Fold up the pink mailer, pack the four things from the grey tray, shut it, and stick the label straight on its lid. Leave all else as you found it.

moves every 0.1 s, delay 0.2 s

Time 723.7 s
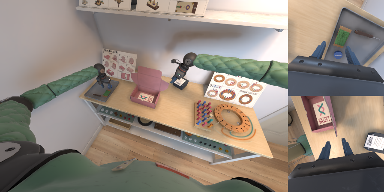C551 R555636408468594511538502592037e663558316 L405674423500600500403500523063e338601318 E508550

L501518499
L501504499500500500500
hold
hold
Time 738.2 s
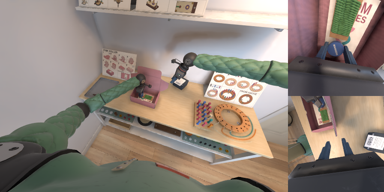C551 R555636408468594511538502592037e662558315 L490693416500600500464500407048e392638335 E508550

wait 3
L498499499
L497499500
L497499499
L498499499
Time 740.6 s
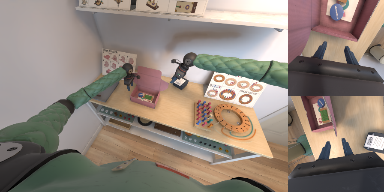C551 R555636408468594511538502592037e662558315 L462670420500600500466500406057e373627333 E508550

L431500499
L432500496500498500496
L434501494500498500500
L433500495500497500497
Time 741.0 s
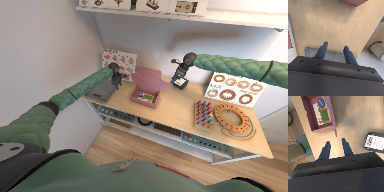C551 R555636408468594511538502592037e662558315 L435670422500600500469500405048e357620324 E508550

L434500494500497500500
L435500494500498500497
L434500494500498501500
L436502494501498501497
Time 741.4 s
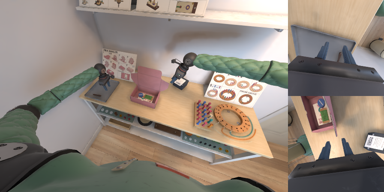C551 R555636408468594511538502592037e663558315 L407671420501600500473500404042e342613313 E508550

L441508495501498500500
L451519495500498500500
L471531497
L491536498
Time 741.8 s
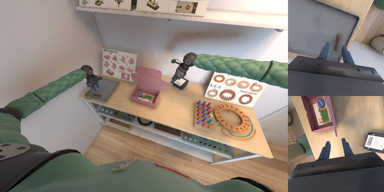C551 R555636408468594511538502592037e663558316 L382674418501600501475501403039e331605303 E508550

L501523499
hold
hold
hold
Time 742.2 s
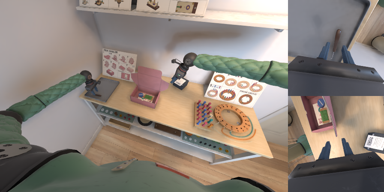C551 R556637408468594511538502592037e663558315 L377686418501600500476500403039e332607301 E508550

L500498498
hold
L502498499
hold
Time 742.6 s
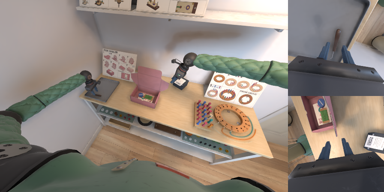C551 R555636408468594511538502592037e663558316 L377686418500600500476500403039e331607301 E508550

hold
hold
L503507497500499500500
L505515497
L504518497
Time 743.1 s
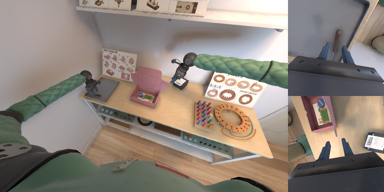C551 R555636408468594511538502592037e663558315 L377686418500600500476500403039e331607301 E508550

L502513499
L501511499
L501509499
L501505498
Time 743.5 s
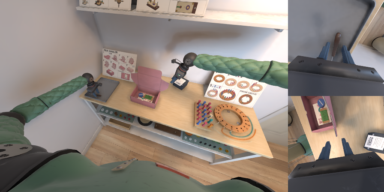C551 R555636408468594511538502592037e663558316 L378692417500600500477500403039e333610301 E508550

L500501498
hold
L500498499500499501468
hold
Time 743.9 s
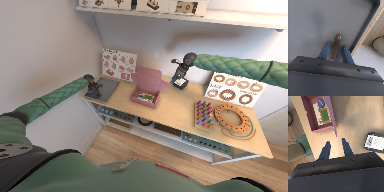C551 R555636408468594511538502592037e663558315 L378695417500600500477500403039e334612301 E508550

L501498499500500500500
hold
hold
hold
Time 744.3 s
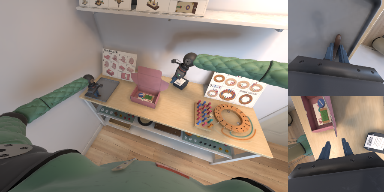C551 R555636408468594511538502592037e663558316 L378695417500600500477500403015e334612301 E508550

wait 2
L508480499
L518462499500501500500
L535456500
L551464499500502500500
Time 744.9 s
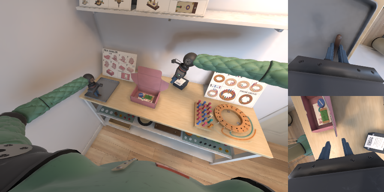C551 R555636408468594511538502592037e663558315 L380691417500600500477500403015e334611301 E508550

L561474499500503500500
L563479500500504500500
L566484499500504500500
L566485499500504500500
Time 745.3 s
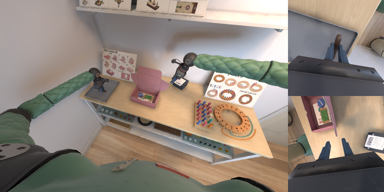C551 R555636408468594511538502592037e663558316 L401678418500600500474500404015e336611306 E508550

L565487498500504500500
L564487498500504500500
L566487498500504500500
L567488496500504500500
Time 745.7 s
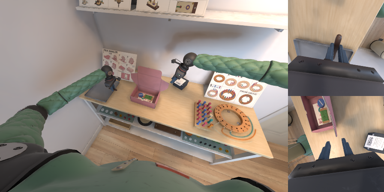C551 R555636408468594511538502592037e662558315 L427673417500600500468500405015e347617316 E508550

L566490491500503500500
L563494485
L562496480500501499500
L562498475
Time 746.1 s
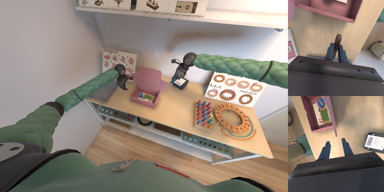C551 R555636408468594511538502592037e662558315 L454669415500600500464500407015e361624326 E508550

L560499474
L560499474
L561499475
L559502476
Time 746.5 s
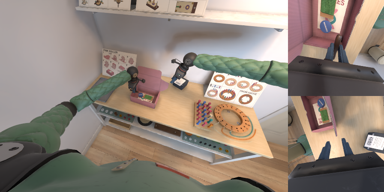C551 R555636408468594511538502592037e662558315 L479669406500600500463500407015e376630332 E508550

L546518481
L531535486
L514549492
L503551496
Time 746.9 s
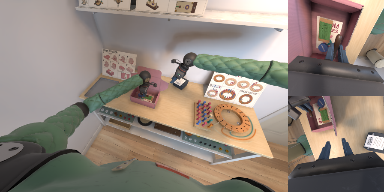C551 R555636408468594511538502592037e661558315 L500674398500600500463500407015e391637335 E508550

L498539499
L498521500
L499508499
L500502499
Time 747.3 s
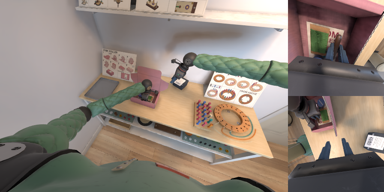C551 R555636408468594511538502592037e662558315 L503692396500600500463500407015e395643331 E508550

hold
hold
hold
hold
L498498500
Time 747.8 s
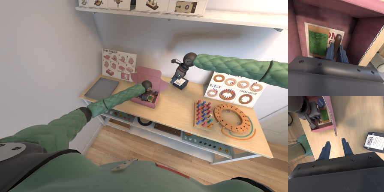C551 R555636408468594511538502592037e661558315 L503693397500600500463500407015e395643330 E508550

L497498500
hold
hold
hold
R499501499501500502500 L499499499500500500510
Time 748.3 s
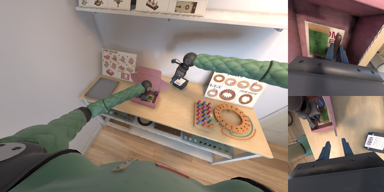C551 R555636408468594511538502592037e662558315 L502693397500600500463500407015e394643330 E508550

R499504498503500505500 L498495500500500500512
R500506498503500506500 L494477501
R500506498503499506500 L488457504500500500507
R499506498503499506500 L480446508
R499506498504500506500 L473446512
